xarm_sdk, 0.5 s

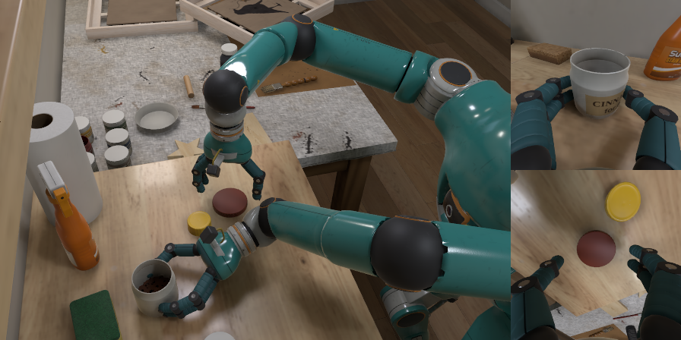R 559 -191 52, 0 -1 -100, 87 -49 0, 96, tips 0 -57 146, 12 56 147, -12 56 147. L 719 -8 29, 94 25 -24, 26 -97 0, 65, tips 0 44 145, 12 -38 147, -12 -37 147. Camera 677 443 743, -18 -68 -70, -97 25 1
right.set_servo_cartesian([559.3, -191.3, 52.4, 179.8, 0.2, 60.5])
right.set_gripper_position(644)
right.move_thumb(0.0, -56.8, 145.7)
right.move_index(11.5, 56.0, 147.0)
right.move_middle(-11.5, 55.7, 146.8)
left.set_servo_cartesian([719.1, -8.4, 29.0, -179.2, -75.9, 14.4])
left.set_gripper_position(435)
left.move_thumb(0.0, 44.1, 145.2)
left.move_index(11.5, -38.2, 146.5)
left.move_middle(-11.5, -37.0, 146.5)

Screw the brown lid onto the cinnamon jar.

right.set_servo_cartesian([558.9, -192.0, 33.5, 179.8, 0.2, 60.4])
right.set_gripper_position(648)
right.move_thumb(0.0, -57.1, 145.6)
right.move_index(11.5, 56.4, 146.9)
right.move_middle(-11.5, 56.1, 146.7)
left.set_servo_cartesian([719.1, -8.4, 29.1, -179.2, -75.9, 14.3])
left.set_gripper_position(330)
left.move_thumb(0.0, 9.2, 136.8)
left.move_index(11.5, -10.2, 139.5)
left.move_middle(-11.5, -9.5, 139.5)
